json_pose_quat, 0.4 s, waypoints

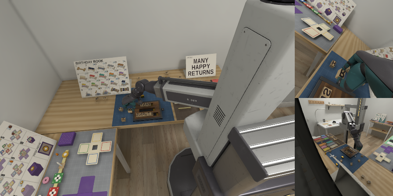R 377 494 90, 0 0 -100, 22 98 0, 7, tips 15 27 121, 15 65 122, 7 33 70, -8 29 64, -17 31 57. Base. Camera -271 419 848, 69 -6 -72, -17 -98 -8
{"arm": {"position": [0.377, 0.494, 0.090], "rotation": [0.002, 0.109, 0.994, -0.002], "gripper": 0.007, "thumb": [0.015, 0.027, 0.121], "index": [0.015, 0.065, 0.122], "middle": [0.007, 0.033, 0.070], "ring": [-0.008, 0.029, 0.064], "little": [-0.017, 0.031, 0.057]}, "base": [0.000, 0.000, 0.000]}

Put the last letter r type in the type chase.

{"arm": {"position": [0.366, 0.426, 0.089], "rotation": [-0.004, -0.228, 0.974, 0.002], "gripper": 0.000, "thumb": [0.016, 0.044, 0.116], "index": [0.018, 0.049, 0.119], "ring": [-0.008, 0.028, 0.064]}}
